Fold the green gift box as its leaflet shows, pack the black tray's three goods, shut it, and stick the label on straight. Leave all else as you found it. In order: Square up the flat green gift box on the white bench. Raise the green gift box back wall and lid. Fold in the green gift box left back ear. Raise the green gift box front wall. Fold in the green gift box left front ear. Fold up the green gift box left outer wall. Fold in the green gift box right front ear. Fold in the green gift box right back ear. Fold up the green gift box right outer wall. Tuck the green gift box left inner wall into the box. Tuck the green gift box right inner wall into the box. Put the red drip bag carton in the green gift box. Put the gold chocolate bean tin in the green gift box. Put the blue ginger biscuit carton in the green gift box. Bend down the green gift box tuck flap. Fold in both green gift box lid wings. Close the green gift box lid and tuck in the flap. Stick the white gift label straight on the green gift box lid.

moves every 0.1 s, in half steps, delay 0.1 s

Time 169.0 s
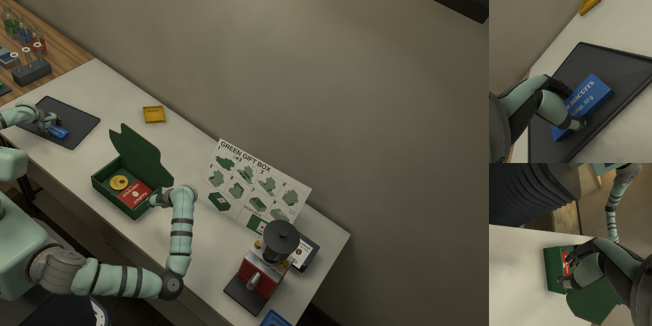C550 R483823448505593537400503507030t512518604i518561606m504561605e501801364 L352855553500600500457500410045t513490605i517433605m503433605e288808482

L523408478
L548420458500502500500
L571444437498504499500
L583466424498504499500e534508520
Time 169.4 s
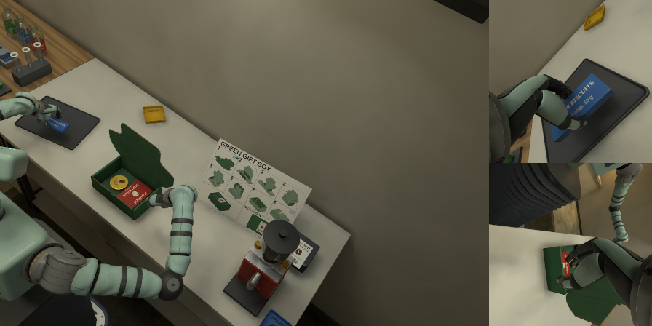C550 R483823448505593537400503507030t512518604i518561606m504561605e501801364 L360839547500600500456500410045t513490605i517433605m503433605e288801485

L588480422500504500500
L588486420500506500500
L588486420
L588486422498504499500
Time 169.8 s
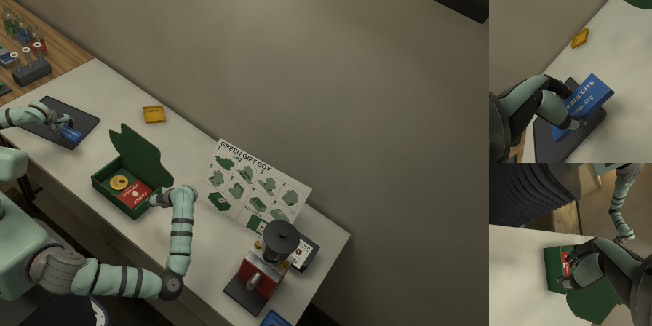C550 R483823448505593536400503507030t512518604i518561606m504561605e501801364 L379835530500600500453500412045t513490605i517433605m503433605e299805490

L590486422498506499500
L592486423500506500500
L591488425500506500500e597522516
L594490430499506498500
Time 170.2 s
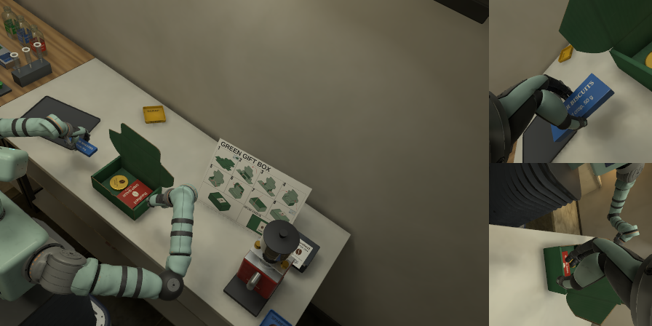C550 R483823448505593536400503507030t512518604i518561606m504561605e501801364 L399832513499600500450500413045t513490605i517433605m503433605e318809496

L595494432499506498500
L598496435500506500500
L599496440500506500500
L600496442499508498500
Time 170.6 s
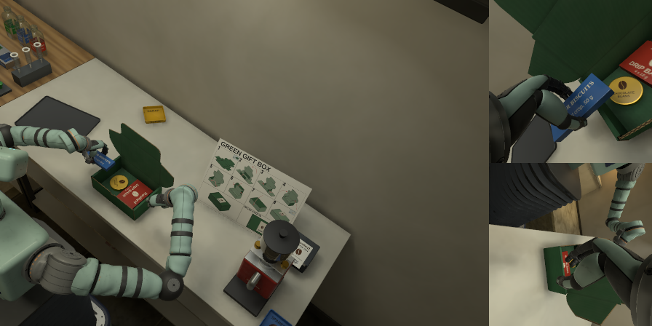C550 R483823448505593537400503507030t512518604i518561606m504561605e501801364 L421832499499600500447500415045t513490605i517433605m503433605e342810496

L598502443499508498500
L587516451501506498500
L570530460501504498500
L538538476
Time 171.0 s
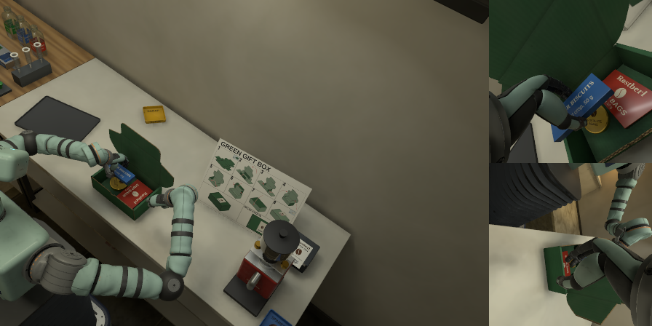C550 R483823448505593537400503507030t512518604i518561606m504561605e501801364 L442835487499600500443500418045t513490605i517433605m503433605e361811489

L511540491499502498500
L498526499
hold
L496498501
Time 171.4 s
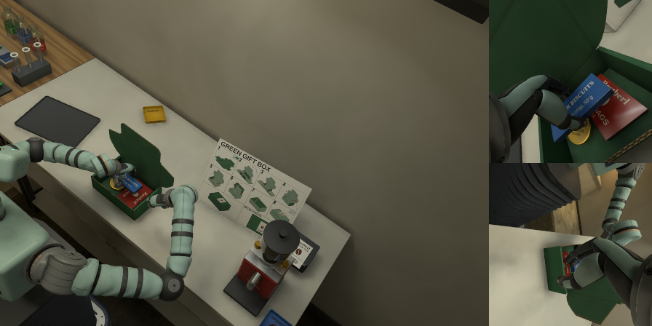C550 R483823448505593537400503507030t512518604i518561606m504561605e501801364 L446842485500600500442500419045t513490605i517433605m503433605e362814488

hold
hold
hold
L495496503
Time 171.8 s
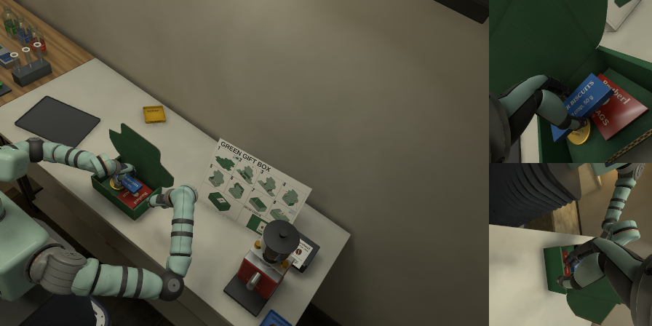C550 R483823448505593537400503507030t512518604i518561606m504561605e501801364 L446842485500600499442500419045t513490605i517433605m503433605e362814488

hold
hold
hold
L496518499502500501500
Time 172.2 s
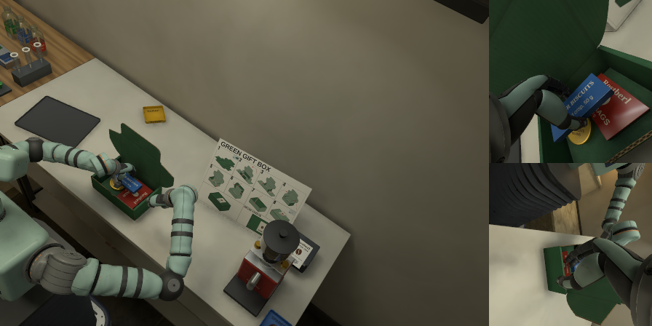C550 R483823448505593537400503507030t512518604i518561606m504561605e501801364 L446842486500600499442500419045t513490605i517433605m503433605e361814488

L495538496
L495542496
L496536499
L496528499
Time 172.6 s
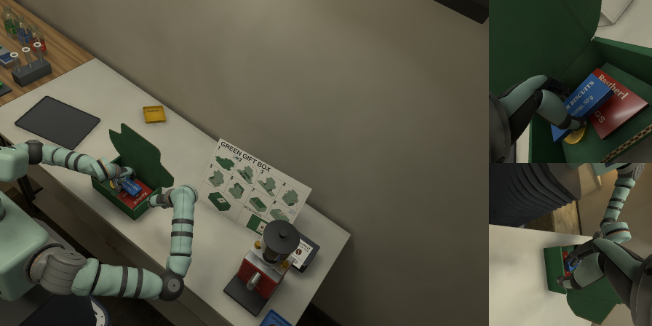C550 R483823448505593537400503507030t512518604i518561606m504561605e501801364 L445849485500600500442500419045t513490605i517433605m503433605e360817487

L497520497
L499508498
hold
hold
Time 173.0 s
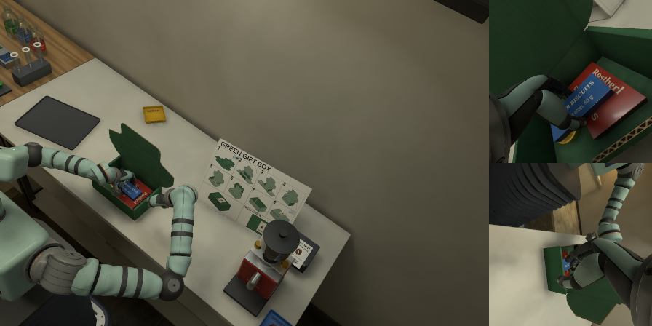C550 R483823448505593537400503507030t512518604i518561606m504561605e501801364 L445854485500600500442500419045t513490605i517433605m503433605e359819485

Li501508500m500504499
Lt501492500i501503501m500502500
Lt500501501i500494502m500496500
Lt500511501i500484501m500491501
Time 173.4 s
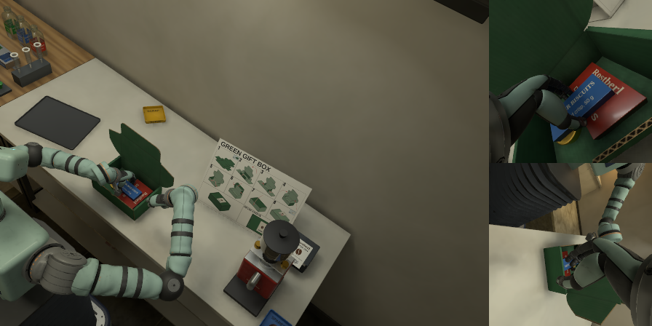C550 R483823448505593537400503507030t512518604i518561606m504561605e501801364 L445854485500600500442500419047t513491605i518431606m503431606e359819485

Lt500518499i500481498m500486500
Li500487498m500484500
Lt500511498i500493498m500486499
hold
